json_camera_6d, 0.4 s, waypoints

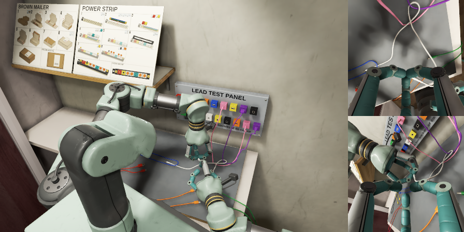R 100 189 868, -16 -48 87, 7 87 49, 18, tips 0 -18 133, 15 9 133, -15 8 132. L 98 171 964, 8 87 49, 93 11 -34, 1, tips 0 8 132, 7 -4 132, -7 -4 132. Base. Camera 799, -6 -83 -56
{"right": {"position": [0.100, 0.189, 0.868], "rotation": [0.985, -0.138, 0.106, 0.069, 0.869, 0.490], "gripper": 0.018, "thumb": [0.000, -0.018, 0.133], "index": [0.015, 0.009, 0.133], "middle": [-0.015, 0.008, 0.132]}, "left": {"position": [0.098, 0.171, 0.964], "rotation": [0.350, -0.482, 0.803, 0.934, 0.110, -0.341], "gripper": 0.001, "thumb": [0.000, 0.008, 0.132], "index": [0.007, -0.004, 0.132], "middle": [-0.007, -0.004, 0.132]}, "base": [0.000, 0.000, 0.000]}

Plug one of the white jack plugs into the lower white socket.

{"right": {"position": [0.102, 0.180, 0.898], "rotation": [0.895, -0.445, -0.008, 0.407, 0.810, 0.422], "gripper": 0.019, "thumb": [0.000, -0.018, 0.133], "index": [0.015, 0.009, 0.132], "middle": [-0.015, 0.008, 0.132]}, "left": {"position": [0.098, 0.171, 0.964], "rotation": [0.350, -0.482, 0.803, 0.934, 0.109, -0.341], "gripper": 0.000, "thumb": [0.000, 0.006, 0.131], "index": [0.004, -0.003, 0.130], "middle": [-0.004, -0.002, 0.129]}, "base": [0.000, 0.000, 0.000]}
